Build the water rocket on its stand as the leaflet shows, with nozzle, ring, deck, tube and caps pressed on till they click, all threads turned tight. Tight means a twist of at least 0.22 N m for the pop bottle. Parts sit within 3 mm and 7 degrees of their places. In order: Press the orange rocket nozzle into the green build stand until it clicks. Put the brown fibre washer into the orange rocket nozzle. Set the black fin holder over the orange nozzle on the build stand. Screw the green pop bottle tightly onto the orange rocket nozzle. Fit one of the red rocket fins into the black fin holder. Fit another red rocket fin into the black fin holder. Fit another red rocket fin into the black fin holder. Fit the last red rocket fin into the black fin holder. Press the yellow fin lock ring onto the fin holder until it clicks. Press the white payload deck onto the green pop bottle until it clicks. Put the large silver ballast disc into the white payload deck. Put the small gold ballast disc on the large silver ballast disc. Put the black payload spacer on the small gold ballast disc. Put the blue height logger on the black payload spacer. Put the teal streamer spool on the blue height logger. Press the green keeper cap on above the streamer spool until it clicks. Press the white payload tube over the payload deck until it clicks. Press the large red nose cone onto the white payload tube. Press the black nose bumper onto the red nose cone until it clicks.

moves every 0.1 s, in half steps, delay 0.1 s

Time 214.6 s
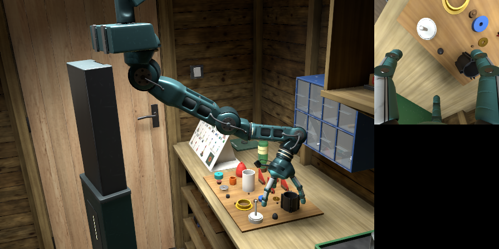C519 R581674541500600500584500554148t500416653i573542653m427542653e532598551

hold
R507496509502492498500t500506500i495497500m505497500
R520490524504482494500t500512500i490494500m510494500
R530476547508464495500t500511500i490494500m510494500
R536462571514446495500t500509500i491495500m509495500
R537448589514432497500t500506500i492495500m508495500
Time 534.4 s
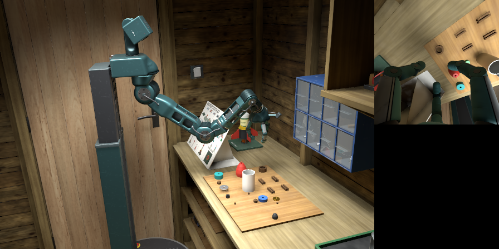C519 R582656646507599508424511436054t500464653i530518653m469518652e514643638

R422526395498512498500
R415526403496512498500
R407526410496512498500
R402528418496512500500
R403542432494510504500
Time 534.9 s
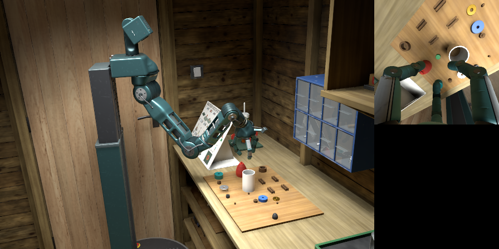C519 R559664618512599505418513445054t500464653i530518653m469518652e497656625

R408562450493506507500
R424582472495500512500
R441588487497496516500
R460574495499496514500
R476550500499498510500
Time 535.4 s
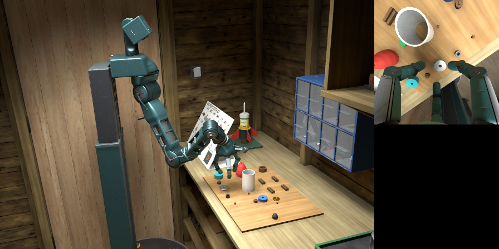C519 R536682606505600500415504447054t500464653i530518653m469518652e478667627

R488526501
hold
hold
hold
R502518502
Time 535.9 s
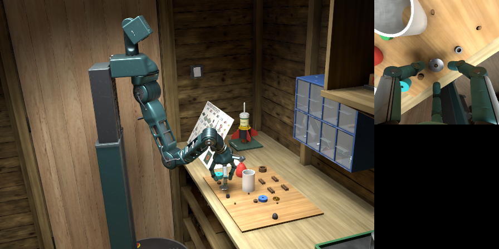C519 R533689606500600500416500446054t500464653i530518653m469518652e474669629

R502536504500498502500
R502538504
R502532502
R500526500
R500518500
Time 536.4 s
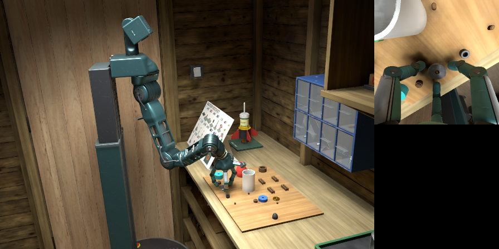C519 R533697607499600500416500446054t500464653i530518653m469518652e472670631

R498510500
hold
R500502502
R500502502500500500500
Rt500503500i498499500m502499500
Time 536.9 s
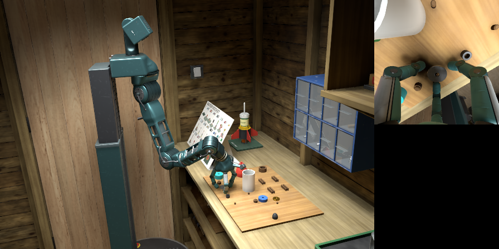C519 R533699607500600500416500446054t500464653i530518652m469518652e471671632

R500496500t500505500i496498500m504498500
R500492500t500505500
Rt500505500i496497500m504498500
Rt500505500i496498500m504498500
Rt500505500i496498500m504498500
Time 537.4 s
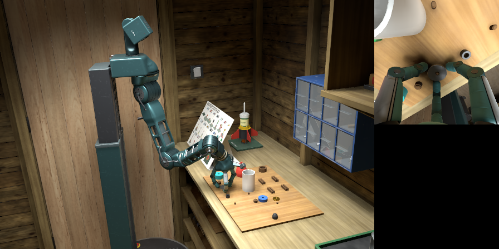C519 R533698607500600500416500446043t500471652i526515652m474515652e471671632

Rt500505500i496497500m504498500
Rt500501500i499500500m501499500
Rt500503498i496497498m504498498
R500496500t500506498i492496497m507496497
R502478500t500506498
R508456501500502498500
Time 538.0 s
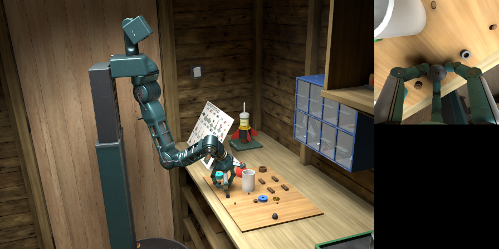C519 R533697607500600500416500446037t500474652i524514652m476514652e471670632

R524430502500502494500
R540412505501502492500
R561412517503498492500
R580422530502494494500
R594442550502492498500
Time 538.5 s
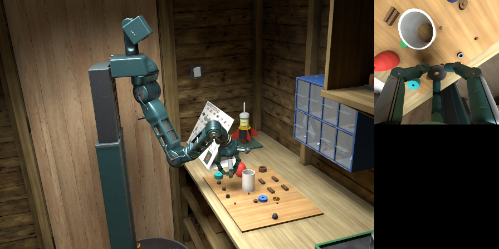C519 R542678608505600501416505446036t500474652i523513652m476514652e483665626

R601462566504488500500
R598470578504486502500
R593470586502488502500
R585470593502488500500
R576468598502486500500
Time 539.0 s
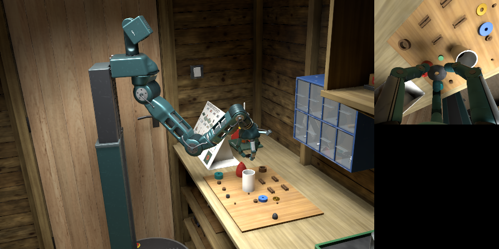C519 R569667627503600504422505437036t500474652i523513652m476514652e504652630

R570466604500486500500
R561464609500488500500
R551464614500488500500
R545462616500488500500
R535462619500488500500
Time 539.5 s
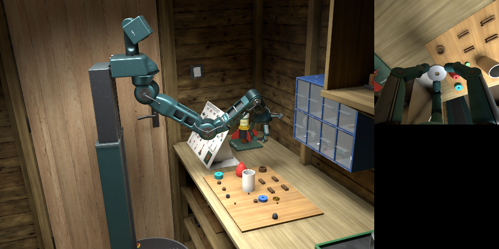C519 R587657656501600504430504428036t500474652i523513652m476514652e519637644

R526462621500488500500
R518460622500486500500
R510458623498486500500
R500460622498488500500
R492460622500488500500
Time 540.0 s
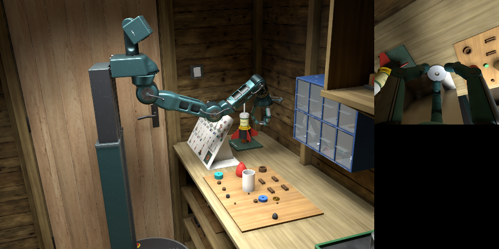C519 R594647690499600503440502420036t500474652i523513652m476514652e527621663

R484458621500486500500
R476458620498486498500
R468458618498488498500
R463460615498488498500
R457464605498488498500
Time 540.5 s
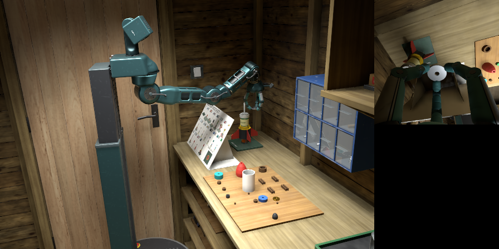C519 R589636723499600501450500413036t500474652i523513652m476514652e525605683

R457474591500488498500
R467490564500492500500
R481504539500496500500
R493506517
hold
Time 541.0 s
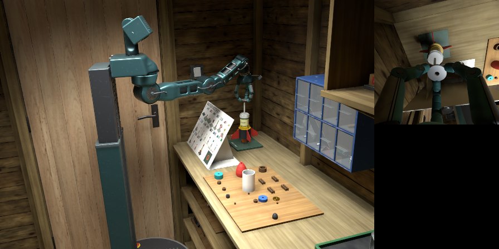C519 R579631745500600499458499409036t500474652i523513652m476514652e520596695

hold
hold
hold
R498510498
R498520498502498502500
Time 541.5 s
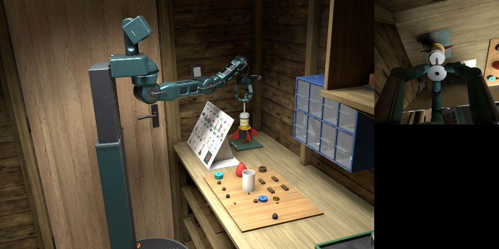C519 R579631745500600500458500409036t500474652i523513652m476514652e520596696

R500522498
R502522498
R500536500
R498550500
R498554500
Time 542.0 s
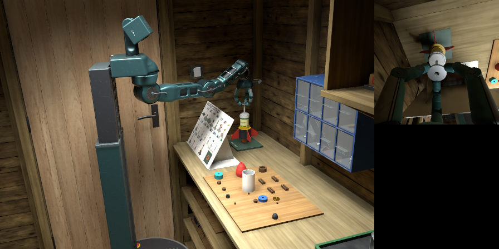C519 R579638745499600501459500409036t500474652i523513652m476514652e520601695

R500552500
R500540500
R500524500
R500510500
R500502500
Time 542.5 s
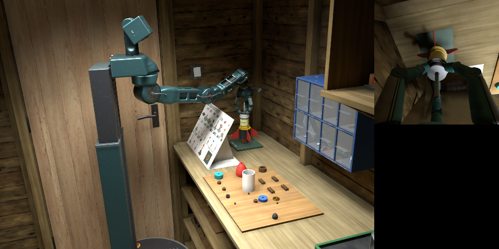C519 R579650745499600501459500409036t500474652i523513652m476514652e518609694

hold
hold
Rt500502499i496498498m503498499
Rt500489504i509506504m490505504
Rt500468506i528517505m475514505
Rt500450502i538522503m460523502
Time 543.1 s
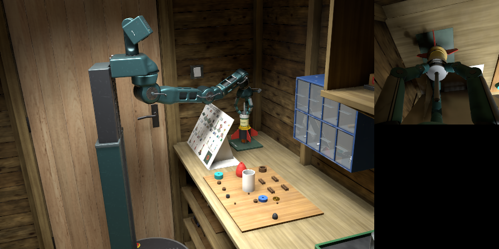C519 R579650745499600501459500409040t500472653i525514653m475515653e518609694

Rt500459497i537522497m461522497
Rt500475495i525515495m474515495
Rt500488496
hold
Rt500496499i502501499
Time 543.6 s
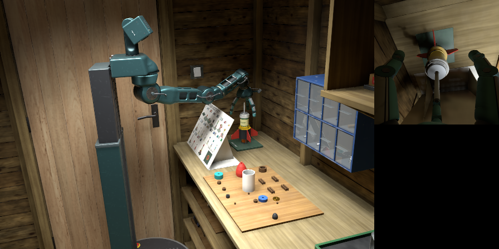C519 R579650745499600501459500409147t500418654i571541654m429541653e518609694

R500500500
R500488500t500513500i496498500m504498500
R500464500i491495500m509495500
R500442500i491495499m510494499
R498430498t500506499i491495499m509495499
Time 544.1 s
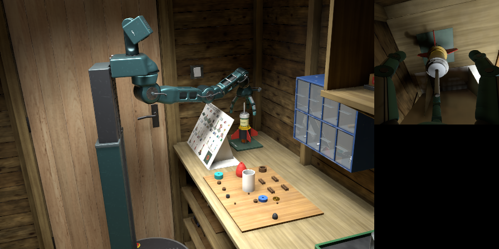C519 R579647745499600501459500409137t500426653i568539653m432539653e519607694

R500432496t500505500i491495500m509495500
R502442494500502500500t500505500i490494500m511494500
R508462477500506500500t500506500i490494500m511494500
R518484447500512500500t500507500i490494500m510494500
R523506416500516502500t500507500i490494500m510494500
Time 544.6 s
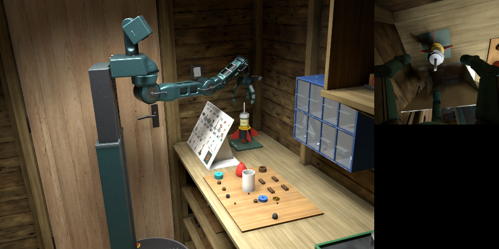C519 R580631743499600501457500410107t500435653i553530653m448530652e520598694

R523520387500522500500t500508500i490494500m510494500
R516530373500526500500t500508500i490494497m510494496
R507534368500526502500t500509500i490494492m510494491
R496536369500526502500t500508500i490494488m511494486
R490538369500526500500t500510497i489494487m510494488
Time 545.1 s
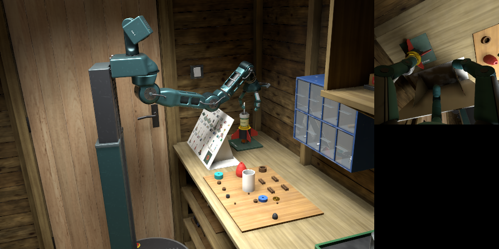C519 R584636713499600502439501421074t500447653i537521649m465520648e524617678

R488542371498528500500t500512492i491495492m508495493
R486544370498528502500t500512489i497498496m503498498
R486546372498528502500t500512487i498499499m503498499
R492548375498530502500t500511491i498499499
R500552376500530502500t500504500i497498499m503498499
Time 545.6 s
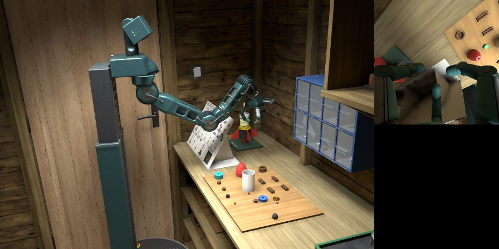C519 R581648677500600502420501440045t500466641i526515637m475514637e520636659

R510556374500530500500t500497505i494497498m505497498
R520556377498528500500t500495501i499500500m499500500
R526554380498528500500t500502496
R530554380500528500500
R530556380500526500500t500504498
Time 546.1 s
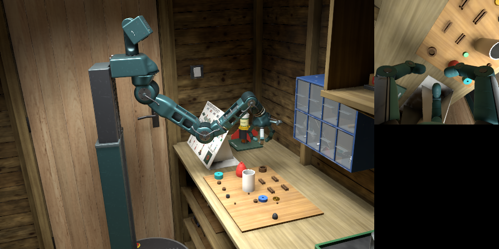C519 R584663643500600502407500464039t500468639i522513636m478513636e514643641

R528556380498524498500t500503499m501500500
R526556380498524498500m500500501
R520556379498524498500
R510558378498524498500
R501558382498524498500
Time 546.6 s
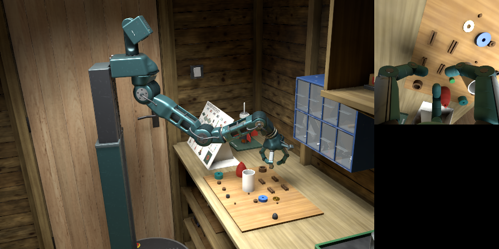C519 R591679609499600502401500488037t500473636i523513636m477514637e514640626

R493556391496522500500m500500499
R487546411496518500500
R487532437496512500500
R491518465498506500500
R497506488
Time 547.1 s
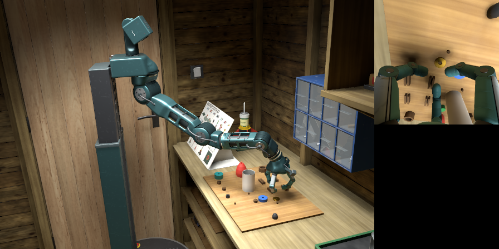C519 R588692582499600500400499506037t500473636i523513636m477513636e513634614

R500500498
hold
hold
R500518502
R498536504
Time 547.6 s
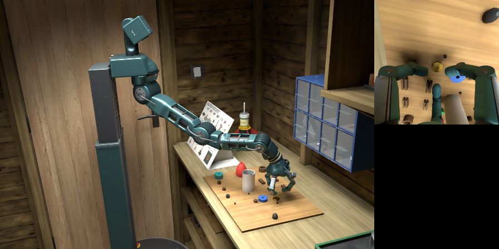C519 R588694580500600500400500507037t500473636i523513636m477514636e513633613

R498538504
R500532502
R500524500
R500518500
hold
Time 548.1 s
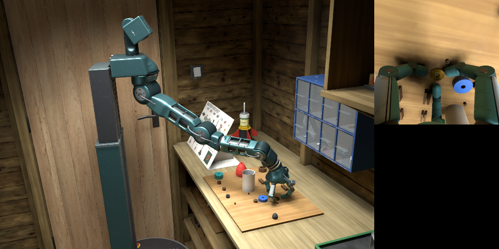C519 R588703581499600500400499507037t500473636i523513636m477514636e513633613

R500502500
hold
R500502500500502500500
Rt500499501
hold
Rt500502501i498499501m502499501
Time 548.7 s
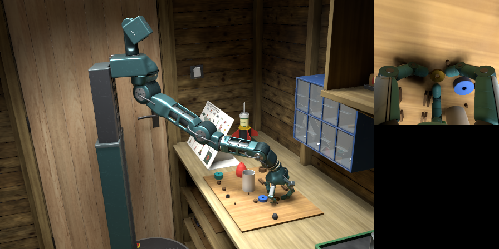C519 R588703581500600500400500508037t500473636i523513636m477514636e514632613

Rt500504500i496498500m504498500
Rt500504500
Rt500504500i496498500m504498500
Ri496498500m504498500
Rt500503500i496498500m504498500
Rt500503500i500500501m500500501
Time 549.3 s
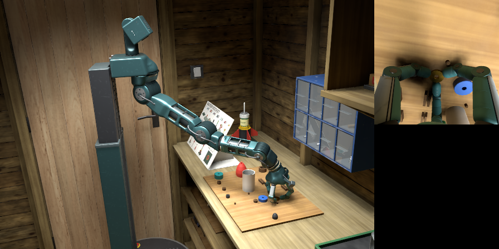C519 R588703581500600500400500508026t500479636i518511636m481511636e514632613

Rt500501499i497498498m503498498
Rt500501498i496498497m504498497
Rt500502498i494497497m506497497
Ri495497498m505497498
hold
hold
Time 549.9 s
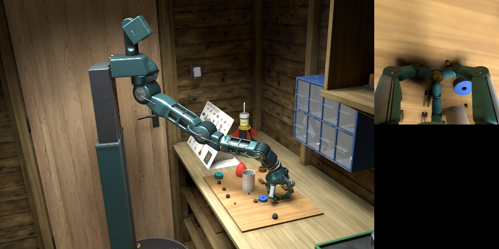C519 R588703581500600500400500508024t500479636i517510636m482510636e514632613

R500488500
R502474502500498500500
R507464517500496500500
R511458535500492500500t500504499i495497497m505497497
R514456553500490498500t500504498i494496496m506496496
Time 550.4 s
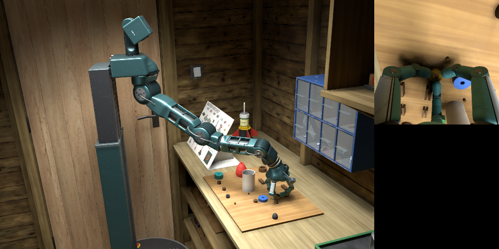C519 R588698582500600500400500506023t500479636i517510636m483510636e513634614

R513456565502488498500
R510458571502486500500t500505497i493495495m507495495
R506460573502484500500
R502462572502484500500t500507496i491494494m509494494
R498464574502486500500
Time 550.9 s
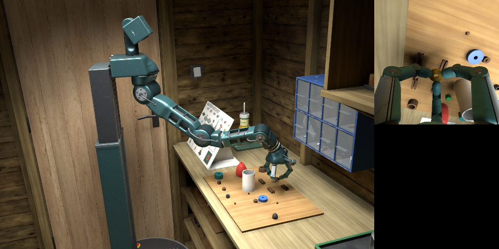C519 R591687600501600501400501494023t500479636i517510636m483510636e513640623

R494464574502486500500i490494493m510494493
R490464573500486502500
R488464573500486502500
R486464573500484500500
R484464573502484500500
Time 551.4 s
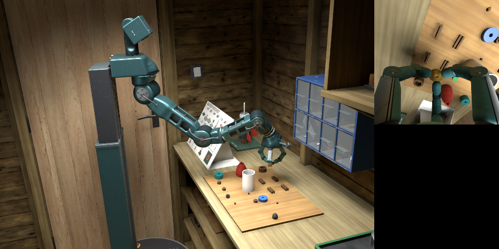C519 R590676620501600501402501480023t500479636i517510636m483510636e513644632

R482466571502486502500
R482466571500486502500
R482466573500484500500
R480466573500484500500
R480466573500484502500
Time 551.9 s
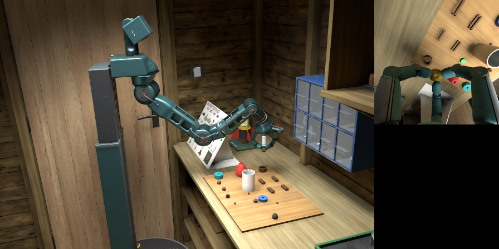C519 R585667640501600501406501466023t500479636i517510636m483510636e513645641

R484466573500482502500
R488464573500482500500
R490466575500482500500
R494466576500482502500
R498466576500482502500
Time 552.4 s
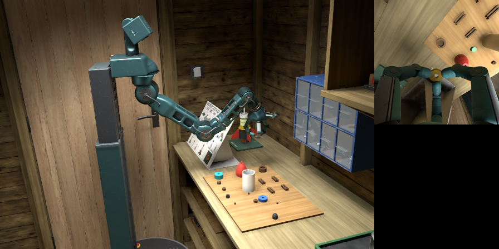C519 R581657661500600500413500451023t500479636i517510636m483510636e515643651

R502468574502482500500
R506470575502482500500t500508495i490493493m510493493
R508470577500482500500i490493493m510493493
R508470577500482500500i490493493m510493493
R510472577500484500500i490493493m510493493
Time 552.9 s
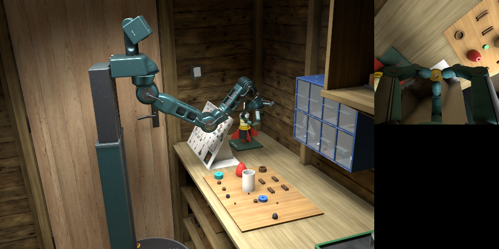C519 R581649682499600500423500436023t500479636i517510636m483510636e520635662

R510474577502484498500i490493493m510493493
R508474577502482498500i490493493m510493493
R508474577500484500500i491493493m510493493
R506476579500484500500i491493493m509493493
R504478581500484498500i491493493m509493493
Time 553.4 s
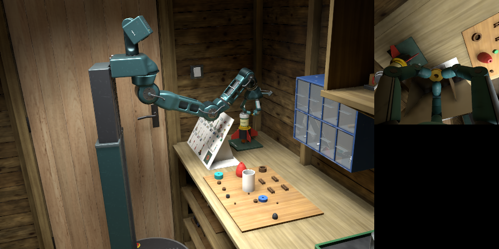C519 R584641703499600500434500425023t500479636i517510636m483510636e523624674

R500478580502484498500i491493493m509493493
R498476578502484500500i491493493m509493493
R496478578500484500500i491493493m509492493
R492480580500484498500i491493493m509492493
R486482579500486498500i491492493m509492493
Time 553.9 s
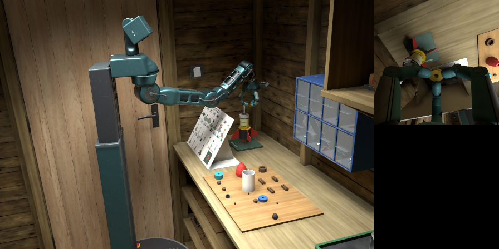C519 R584635726499600500447499415023t500479636i517510636m483510636e523610685

R482486573500486498500i491492493m509492493
R481492565500486498500i491492493m509492493
R484502547500490500500i491492493m509492493
R490510527i491492493m509492493
R497508512502498500500i491492493m509492493
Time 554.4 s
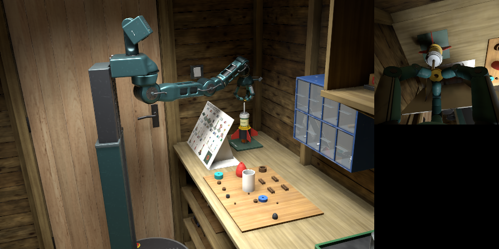C519 R579633744500600499458499409023t500479636i517510636m483510636e520598695

Ri491492493m509492493
Ri491492493m509492493
Ri491492493m509492493
Ri491492493m509492493
R498506496502500498500i491492493m509492493
